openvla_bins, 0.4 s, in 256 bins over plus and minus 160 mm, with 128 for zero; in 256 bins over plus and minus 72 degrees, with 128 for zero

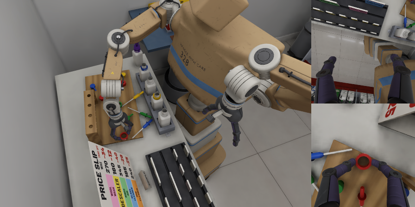R -157 155 1092, 12 70 71, -81 48 -34, 34, tips 0 -25 146, 0 26 146. L 219 79 759, 0 56 83, -57 -68 46, 126, tips 0 75 146, 0 -74 147. Base. Camera 1876, 0 -56 -83

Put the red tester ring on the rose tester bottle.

160 80 81 129 116 112 38 128 129 128 128 126 127 128 128 128 128 128 128 255 128 128 128 128 128 128 128 128 128
